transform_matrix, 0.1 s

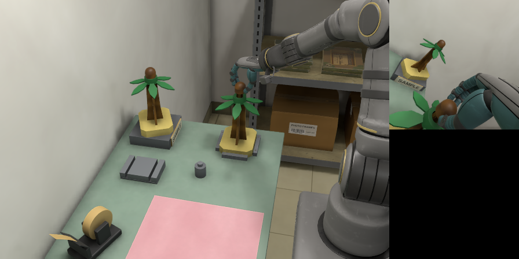R 362 -394 968, 24 -14 -96, 83 -48 28, 26, tips 13 18 105, 18 57 105, 3 56 105. Base. Camera 205 640 1586, 22 -78 -59, -97 -25 -3
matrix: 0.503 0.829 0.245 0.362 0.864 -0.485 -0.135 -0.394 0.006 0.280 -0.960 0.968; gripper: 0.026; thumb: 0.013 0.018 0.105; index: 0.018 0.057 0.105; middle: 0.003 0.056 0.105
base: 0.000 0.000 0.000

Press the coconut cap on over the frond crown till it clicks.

matrix: 0.501 0.831 0.241 0.362 0.865 -0.485 -0.128 -0.394 0.011 0.272 -0.962 0.961; gripper: 0.011; thumb: 0.013 0.024 0.103; index: 0.018 0.053 0.104; middle: 0.004 0.053 0.104
